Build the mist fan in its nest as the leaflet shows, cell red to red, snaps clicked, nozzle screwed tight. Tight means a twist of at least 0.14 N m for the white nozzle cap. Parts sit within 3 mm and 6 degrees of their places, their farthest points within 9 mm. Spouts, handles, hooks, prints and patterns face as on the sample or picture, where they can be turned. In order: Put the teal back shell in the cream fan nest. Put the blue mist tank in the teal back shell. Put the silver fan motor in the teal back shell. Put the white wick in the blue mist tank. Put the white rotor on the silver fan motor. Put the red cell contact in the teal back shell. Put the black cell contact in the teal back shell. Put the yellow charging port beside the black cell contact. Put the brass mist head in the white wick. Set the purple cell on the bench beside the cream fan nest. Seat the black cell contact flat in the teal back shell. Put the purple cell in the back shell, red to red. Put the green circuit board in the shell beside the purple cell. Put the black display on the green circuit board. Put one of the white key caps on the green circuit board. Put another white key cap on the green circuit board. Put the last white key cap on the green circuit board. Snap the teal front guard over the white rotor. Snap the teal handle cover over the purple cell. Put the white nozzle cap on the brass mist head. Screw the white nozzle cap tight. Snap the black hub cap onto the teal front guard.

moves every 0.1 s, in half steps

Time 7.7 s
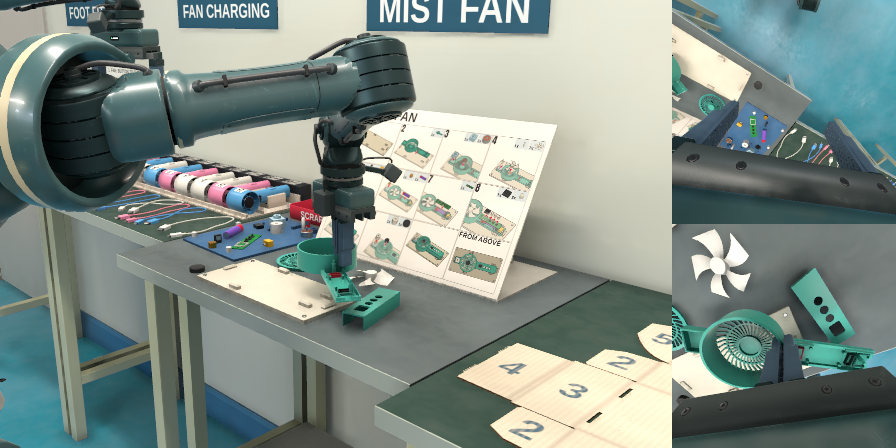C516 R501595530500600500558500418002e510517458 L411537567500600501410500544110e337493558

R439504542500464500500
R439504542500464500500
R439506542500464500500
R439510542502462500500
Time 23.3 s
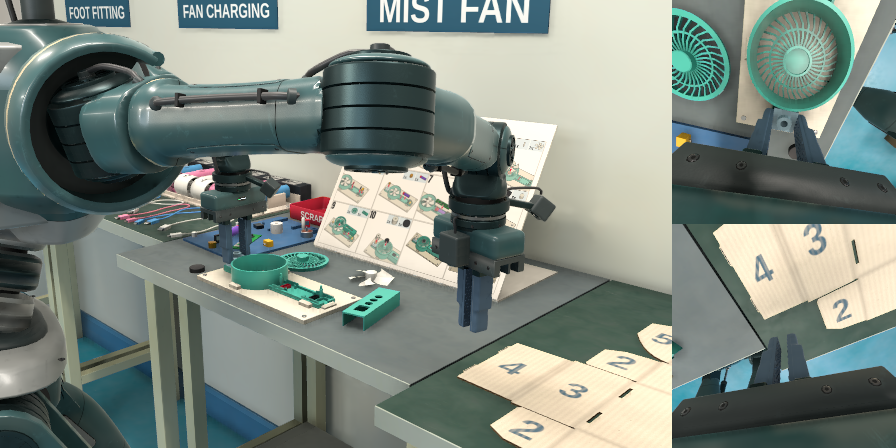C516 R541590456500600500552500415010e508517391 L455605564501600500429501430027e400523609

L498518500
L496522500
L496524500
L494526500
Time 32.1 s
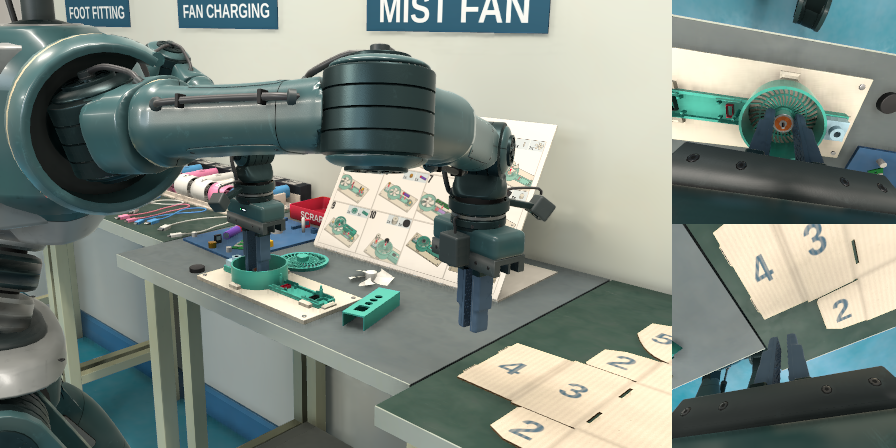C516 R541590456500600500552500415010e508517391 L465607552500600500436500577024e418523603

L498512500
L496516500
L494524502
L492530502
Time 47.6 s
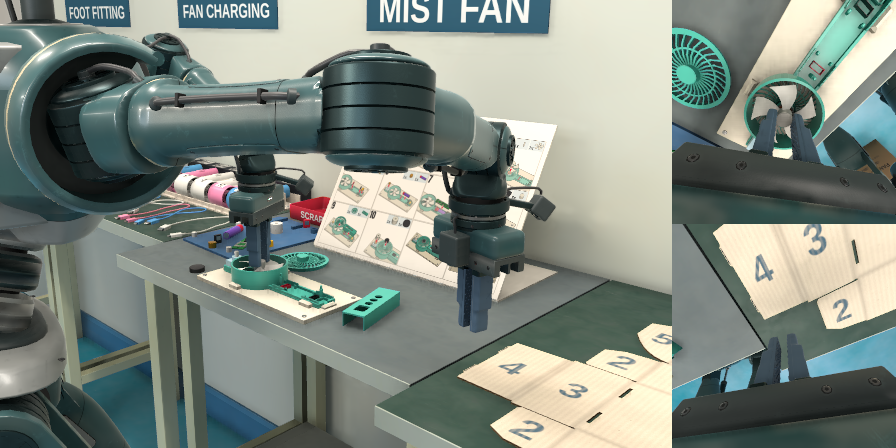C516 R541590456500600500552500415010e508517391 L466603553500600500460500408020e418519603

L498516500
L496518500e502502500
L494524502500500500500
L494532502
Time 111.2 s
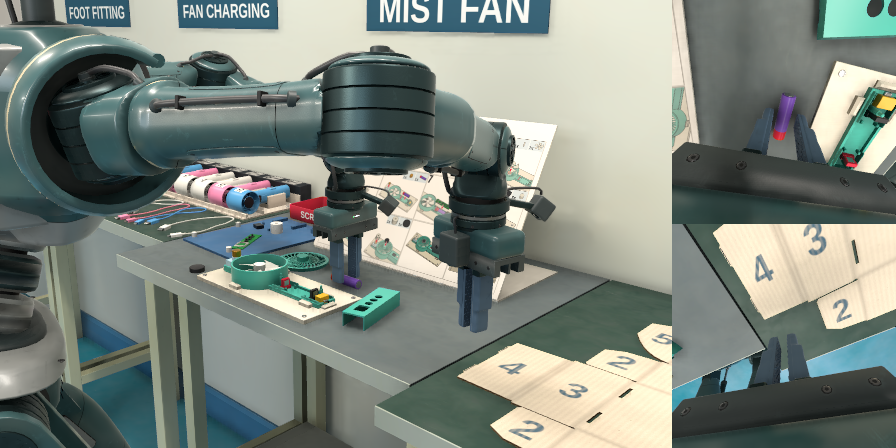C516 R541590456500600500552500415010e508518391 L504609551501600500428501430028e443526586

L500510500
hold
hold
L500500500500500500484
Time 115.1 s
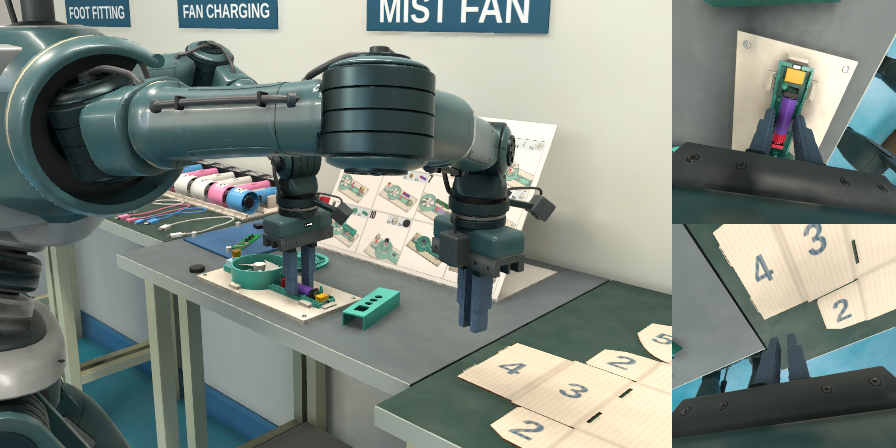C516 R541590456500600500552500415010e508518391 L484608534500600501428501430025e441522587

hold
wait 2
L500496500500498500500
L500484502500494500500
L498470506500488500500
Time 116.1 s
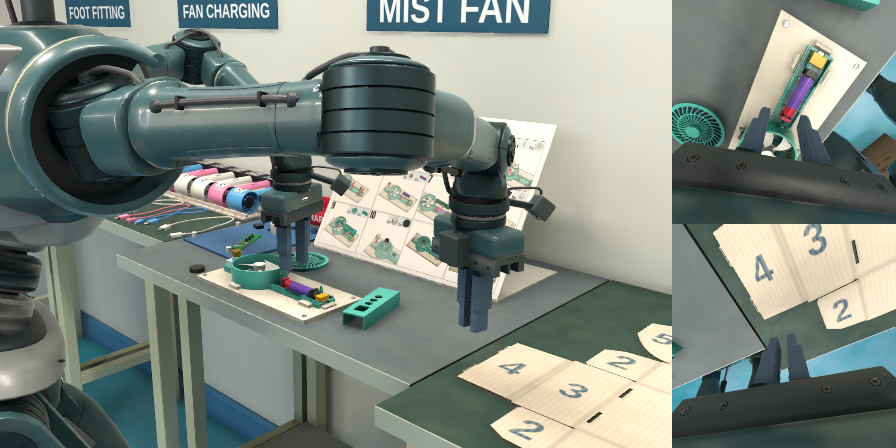C516 R541590456500600500552500415010e508518391 L482598541501600500450501414037e435517592

L480484549500464500500e459484529
L480488551500464500500e455486530
L480490553500464500500
L480492551500464502500
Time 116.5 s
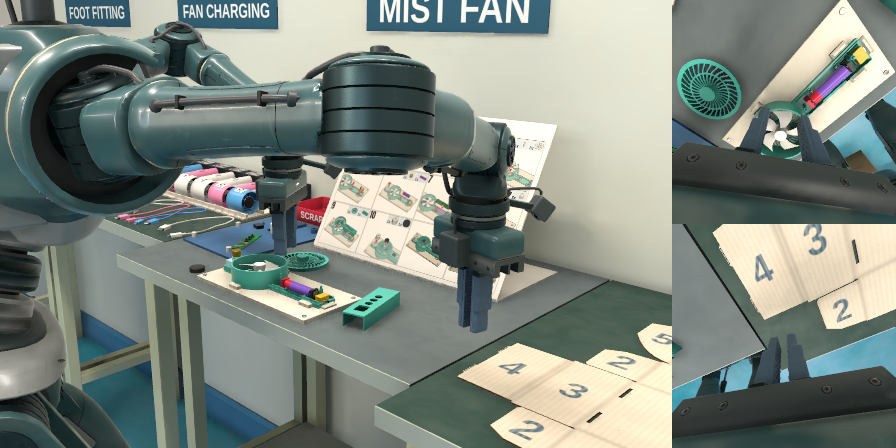C516 R541590456500600500552500415010e508518391 L478596550501600500471501404037e426514598

L478494553500462502500
L478496553500462500500
L480496551500464500500
L480498551500464500500
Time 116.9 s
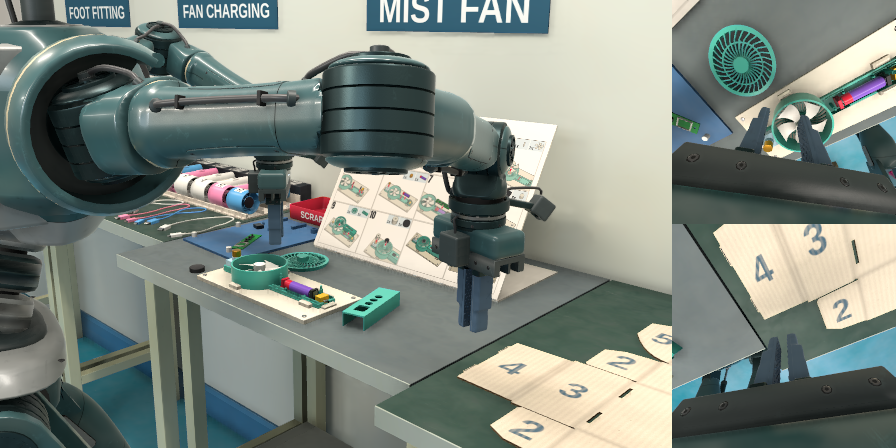C516 R541590456500600500552500415010e508518391 L473594563500600500503500400037e416514603

L480498553500464500500
L480500553500464500500
L480500553500464500500
L480500551502464500500e462496509
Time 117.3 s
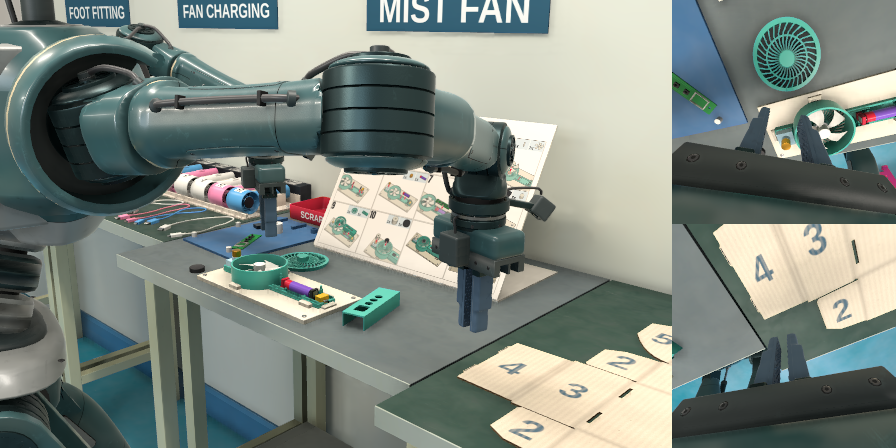C516 R541590456500600500552500415010e508518391 L469594573501600500526499404037e406515607

L478500553502462502500
L478502553500462502500
L480504551500464500500
L480504551500464500500
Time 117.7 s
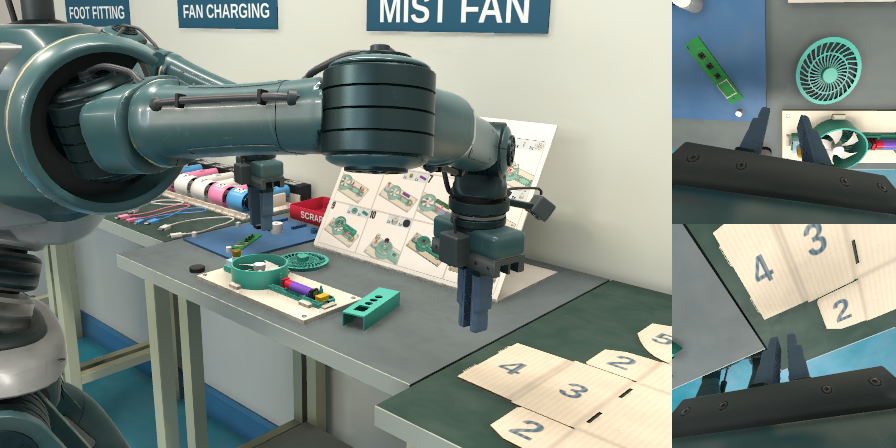C516 R541590456500600500552500415010e508517391 L463595585500600500555500417037e397515608

L480504551500464500500
L480506551500464500500
L480508551500464500500
L480510551500464500500
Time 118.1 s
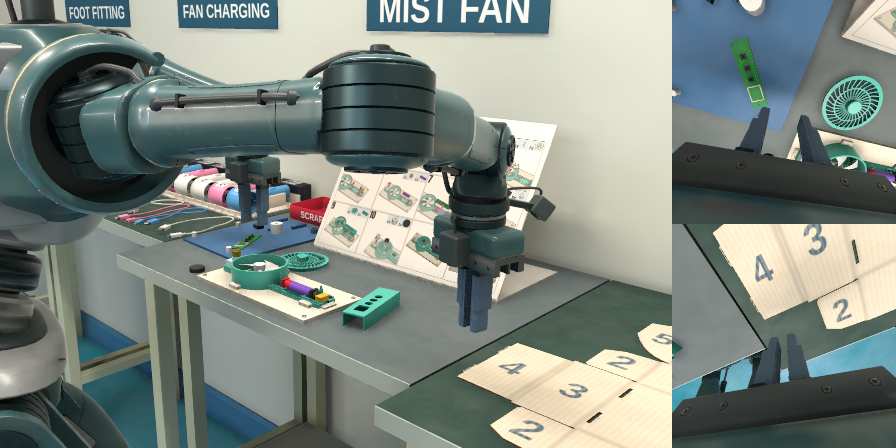C516 R541590456500600500552500415010e508517391 L459596597501600500576499435037e389517609

L480514551500464500500
L480518549502464500500
L482524547502464500500e486506500
L483530541500464500500e492506500
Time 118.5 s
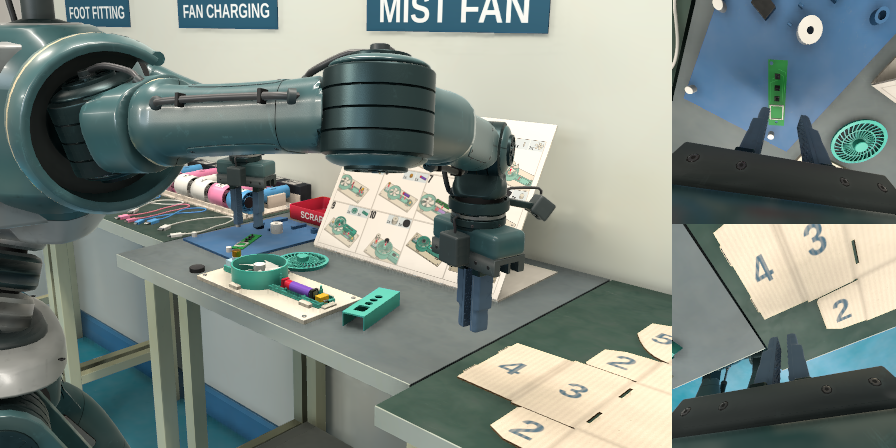C516 R541590456500600500552500415010e508517391 L455601607501600500591500458037e384519610

L489532528500470500500e500504500
L494530514500476500500e504506500
L500516504500488500500e502504500
Le502502500
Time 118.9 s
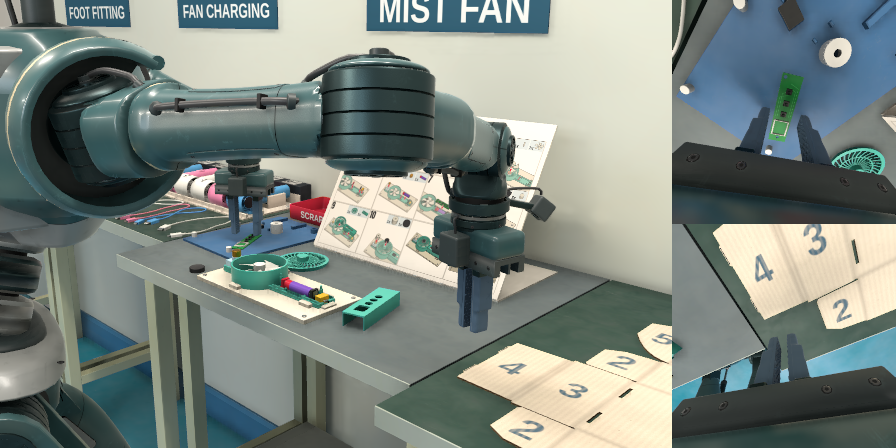C516 R541590456500600500552500415010e508518391 L454606610500600500596499471037e385520610

hold
hold
L500512500
L500522500e502516502
L498524500e502522502
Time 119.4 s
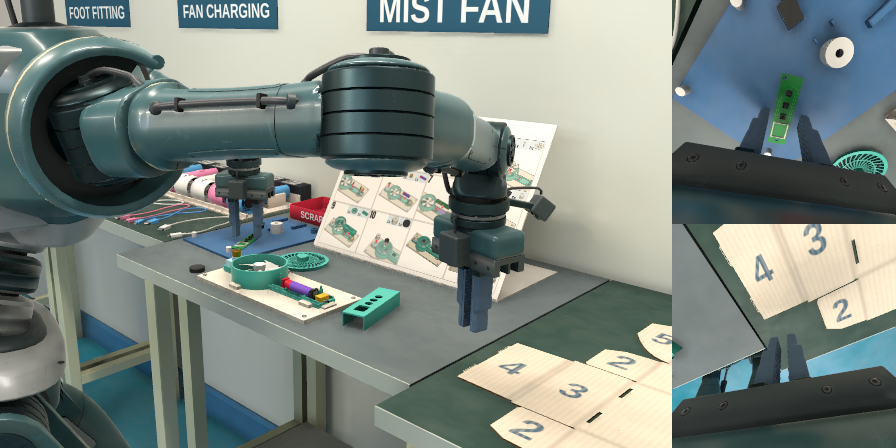C516 R541590456500600500552500415010e508518391 L454608610500600500596500471037e385522610

L498520502
L500512500
hold
hold
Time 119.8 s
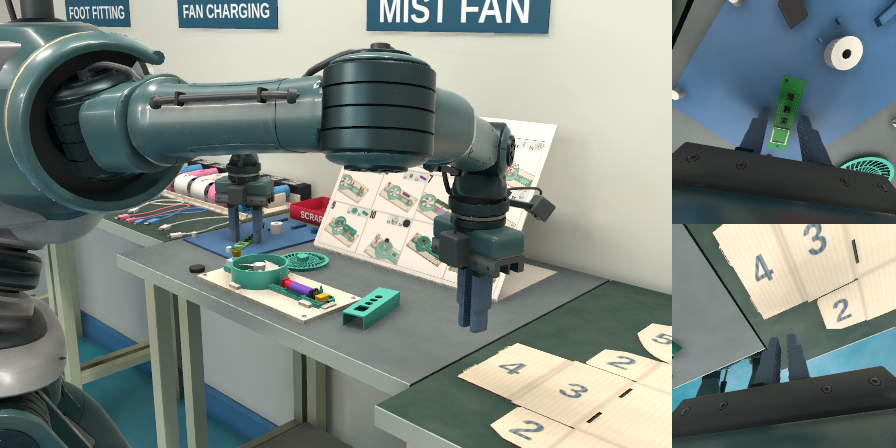C516 R541590456500600500552500415010e508517391 L453610610500600500596500471037e385523610

L500502500500500500483
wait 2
L500502500
hold
L500502500500500500494
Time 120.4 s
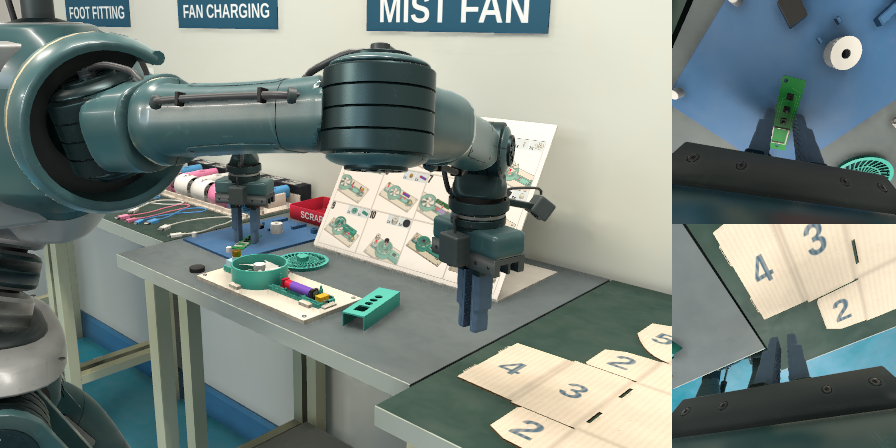C516 R541590456500600500552500415010e508517391 L454610610500600500596500471025e385523610

hold
hold
L500488500500506500500
L502472496500514500500
L506458488500524500500
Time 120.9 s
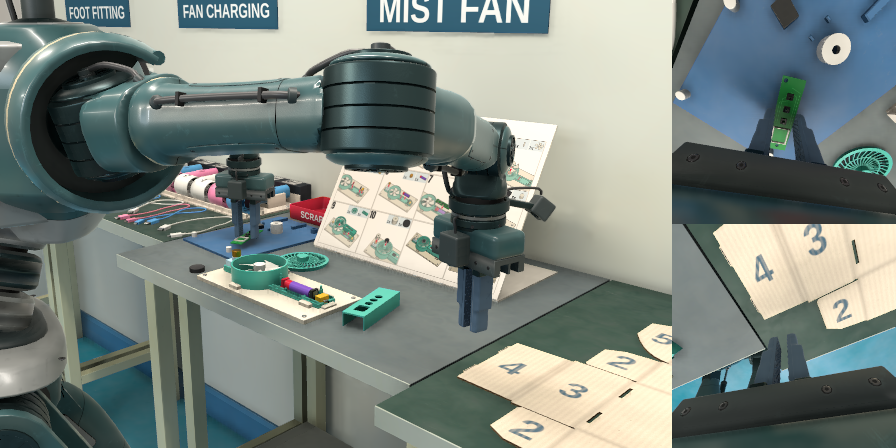C516 R541590456500600500552500415010e508517391 L454606609500600500593500464025e384523610

L507456478500532500500
L513460470500536500500
L517468461500536500500
L518474453500536500500
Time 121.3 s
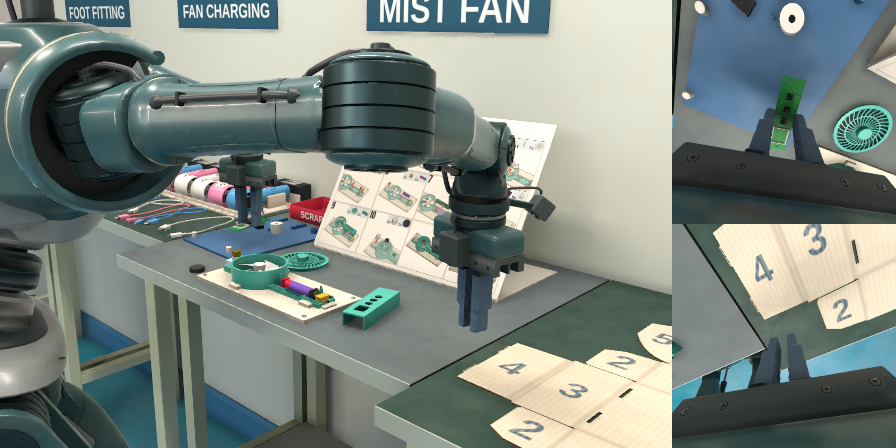C516 R541590456500600500552500415010e508517391 L457598602501600501581500441025e385520610

L518478451500538500500
L520484451500538500500
L520488451500536500500
L520490447498536500500
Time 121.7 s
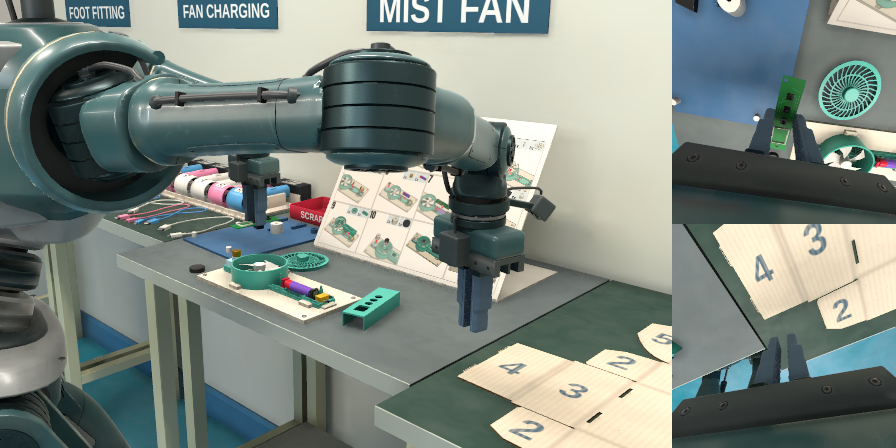C516 R541590456500600500552500415010e508517391 L461595591501600501561500421025e390519609

L520492447498536500500e538486495
L520494449500536500500e538486495
L520496451500536500500
L520498449500536500500
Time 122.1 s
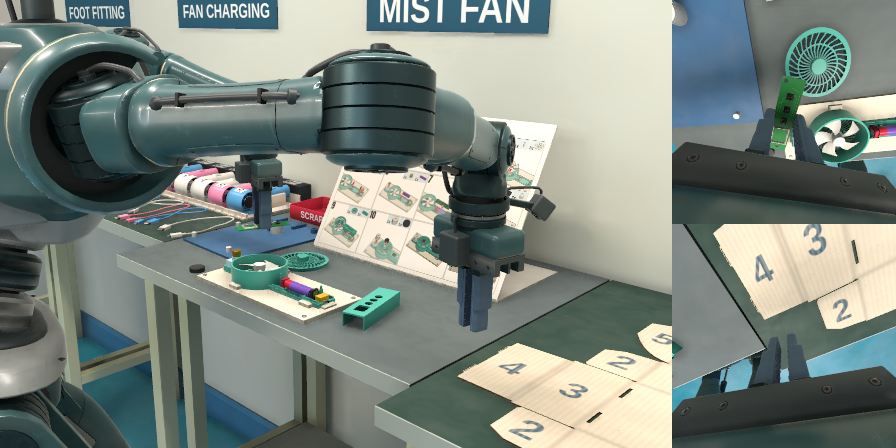C516 R541590456500600500552500415010e508517391 L465594582500600500541500409025e398517608

L520498449500536500500
L520498449500536500500
L520500449498536500500
L520500449498536500500
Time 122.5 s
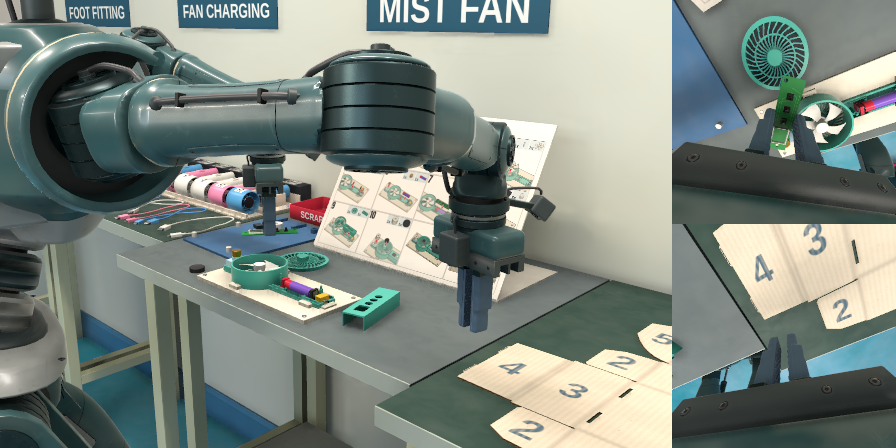C516 R541590456500600500552500415010e508517391 L470594569500600500511500401025e407516606

L522500447500536500500
L520502447500536500500
L520502449500536500500e545492480
L520502449500538498500
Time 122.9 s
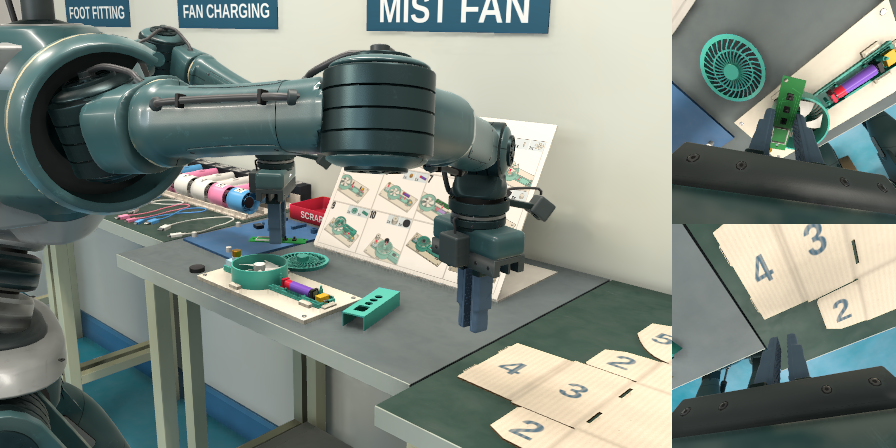C516 R541590456500600499552500415010e508517391 L474594558500600501483501401025e417516603

L520502449500536500500
L520504449500536500500
L520506449500536500500
L520506449498536500500
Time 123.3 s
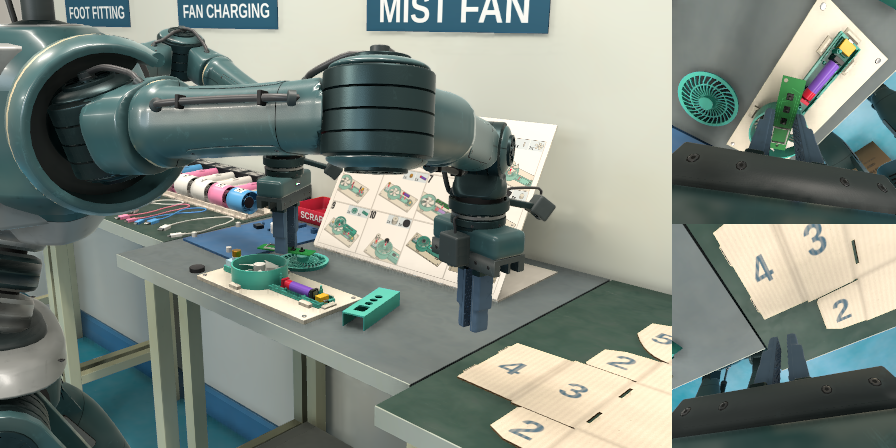C516 R541590456500600500552500415010e508517391 L478595548500600501460501408025e427516598

L520508449498536500500
L520512451500536500500
L520516453500536498500
L515520463500530498500
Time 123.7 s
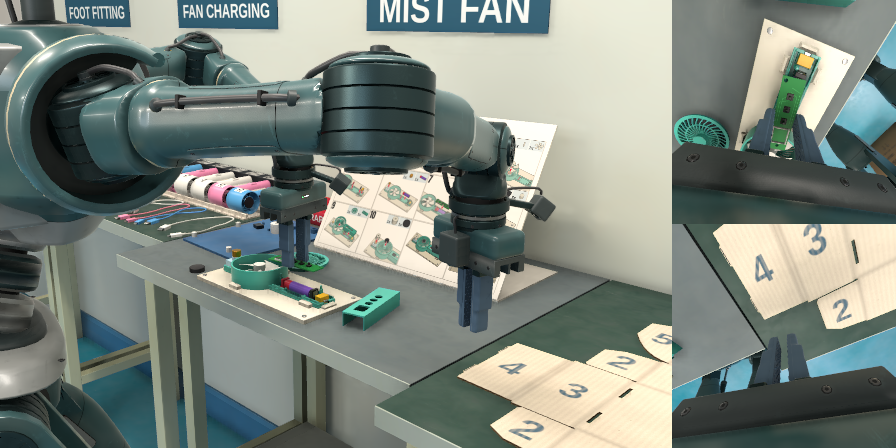C516 R541590456500600500552500415010e508517391 L483598536500600500434501425025e436518591

L509520478500524500500
L504514490
L502506496500504500500
L500500500
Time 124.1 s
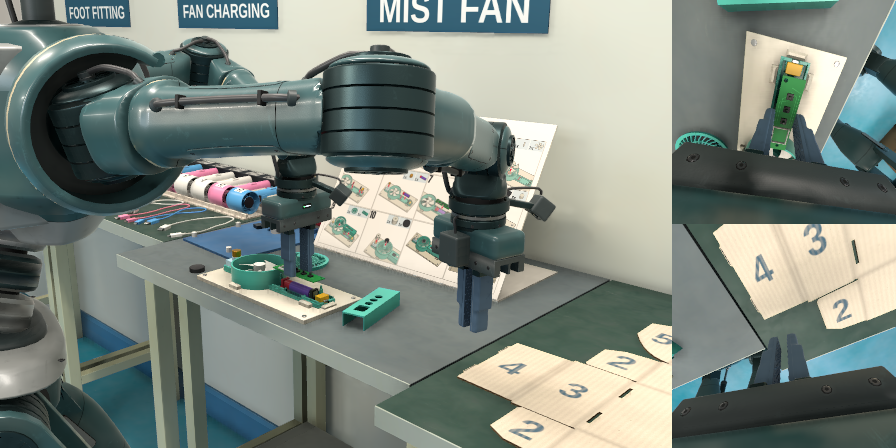C516 R541590456500600500552500415010e508517391 L484600534500600501428501430025e439520589

hold
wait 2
L500502500
L500506500
L498512500
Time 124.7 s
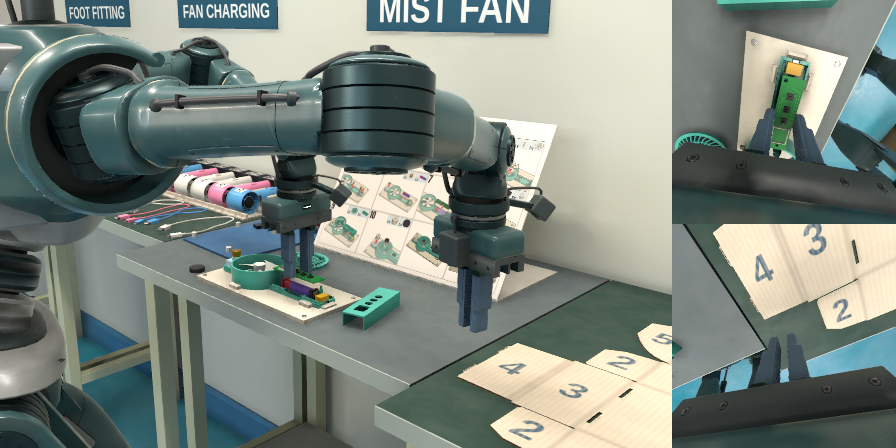C516 R541590456500600500552500415010e508517391 L484601534500600501428501430025e439521589

L498516500
L500514500
L500510500
L500510500
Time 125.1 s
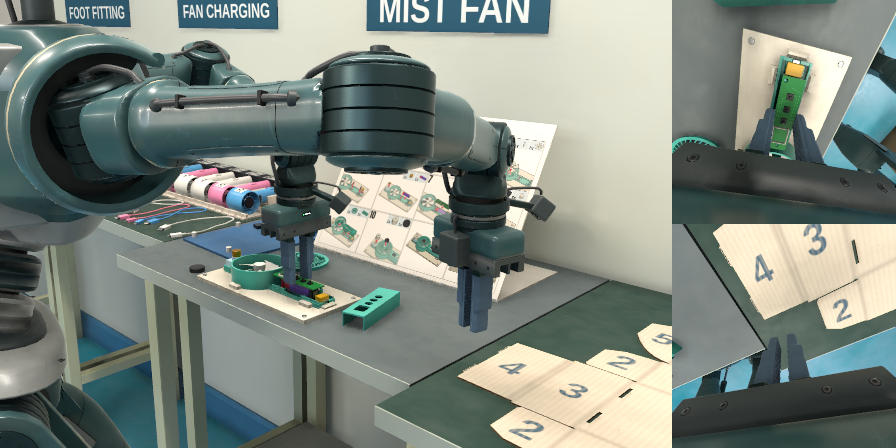C516 R541590456500600500552500415010e508517391 L484604534500600501428501430025e439522589

L500510500
hold
hold
L500502500500500500510
L500502500500500500509
